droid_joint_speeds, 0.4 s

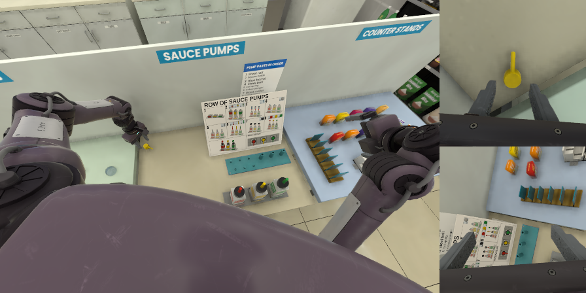R joints 6 -2 9 135 18 -101 23, 494 -288 1192, 64 0 -77, -58 -65 -49, 110. L joints 63 59 -112 49 -45 16 -9, 423 568 831, 0 0 -100, -99 16 0, 48. Torso joints 889. Base. Camera 119 23 1583, 47 15 -87, 31 -95 0

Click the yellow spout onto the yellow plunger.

[0.00, 0.00, 0.00, 0.00, 0.00, 0.00, 0.00, 0.00, -0.06, -0.06, 0.01, -0.07, 0.04, 0.02, 0.01, 0.56, 0.000, 0.000, 0.000, 0.000]
